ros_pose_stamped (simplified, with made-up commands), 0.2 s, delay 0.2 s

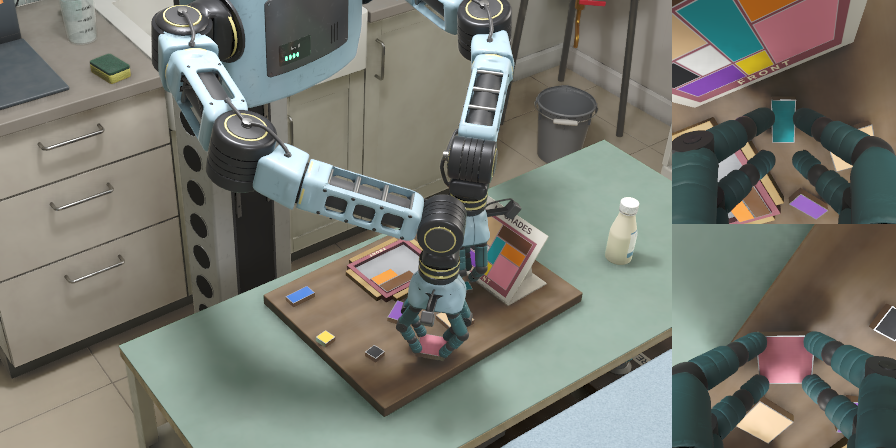R 587 -187 53, 1 0 -100, -86 -51 -1, 25, tips 19 -20 130, 19 22 131, -19 22 131, -19 -20 130. L 519 -43 66, -1 0 -100, 86 -51 0, 12, tips 19 14 131, 19 -14 131, -19 -14 131, -19 15 131. Base. Camera 1294 -1113 1154, -56 56 -61, 71 71 0
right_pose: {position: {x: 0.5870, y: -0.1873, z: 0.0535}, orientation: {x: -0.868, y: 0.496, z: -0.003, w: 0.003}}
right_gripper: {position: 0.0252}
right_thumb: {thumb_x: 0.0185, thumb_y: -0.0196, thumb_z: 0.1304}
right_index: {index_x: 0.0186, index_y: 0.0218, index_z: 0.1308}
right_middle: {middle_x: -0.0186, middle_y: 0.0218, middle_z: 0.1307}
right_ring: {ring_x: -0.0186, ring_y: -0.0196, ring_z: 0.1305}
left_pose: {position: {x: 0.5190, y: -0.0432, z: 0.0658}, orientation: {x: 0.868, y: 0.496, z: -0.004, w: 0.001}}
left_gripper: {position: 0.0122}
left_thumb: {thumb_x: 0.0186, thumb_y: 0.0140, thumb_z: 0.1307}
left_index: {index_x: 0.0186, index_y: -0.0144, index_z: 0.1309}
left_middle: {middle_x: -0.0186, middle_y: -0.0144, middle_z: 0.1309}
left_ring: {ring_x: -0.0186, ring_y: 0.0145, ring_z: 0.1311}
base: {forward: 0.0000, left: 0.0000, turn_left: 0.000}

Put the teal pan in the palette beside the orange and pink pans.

right_pose: {position: {x: 0.5077, y: -0.1839, z: 0.0773}, orientation: {x: -0.843, y: 0.537, z: -0.003, w: 0.000}}
right_gripper: {position: 0.0103}
right_thumb: {thumb_x: 0.0185, thumb_y: -0.0119, thumb_z: 0.1277}
right_index: {index_x: 0.0186, index_y: 0.0096, index_z: 0.1274}
right_middle: {middle_x: -0.0186, middle_y: 0.0097, middle_z: 0.1272}
right_ring: {ring_x: -0.0186, ring_y: -0.0079, ring_z: 0.1266}
left_pose: {position: {x: 0.5186, y: -0.0433, z: 0.0662}, orientation: {x: 0.868, y: 0.496, z: -0.003, w: 0.001}}
left_gripper: {position: 0.0126}
left_thumb: {thumb_x: 0.0186, thumb_y: 0.0142, thumb_z: 0.1308}
left_index: {index_x: 0.0186, index_y: -0.0147, index_z: 0.1305}
left_middle: {middle_x: -0.0186, middle_y: -0.0147, middle_z: 0.1305}
left_ring: {ring_x: -0.0186, ring_y: 0.0146, ring_z: 0.1310}
